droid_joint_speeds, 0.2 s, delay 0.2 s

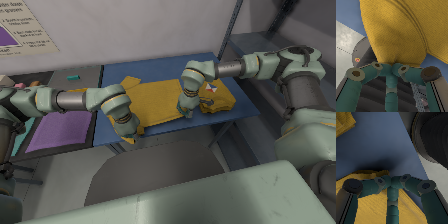R joints 88 42 -102 119 -126 95 109, 421 -176 40, -1 0 -100, -51 86 1, 0, tips 0 -8 143, 5 3 142, -6 6 143. L joints 81 29 -93 129 -135 108 38, 350 87 47, -1 0 -100, 88 -47 0, 0, tips 0 9 143, 6 -4 143, -4 -3 142. Torso joints 324. Base. Head -12 54. Camera 97 -15 549, 57 -12 -82, -20 -98 0

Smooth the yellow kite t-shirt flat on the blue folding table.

[0.03, -0.04, 0.02, -0.13, 0.14, 0.04, -0.14, 0.88, 0.000, 0.000, 0.000, 0.000, 0.000, 0.000, 0.000, 0.000, 0.000, 0.08, 0.01, 0.06, -0.13, 0.18, 0.02, -0.16, 0.88, 0.000, 0.000, 0.000, 0.000, 0.000, 0.000, 0.000, 0.000, 0.000, 0.000, 0.000, 0.000, 0.00, 0.00, 0.00]
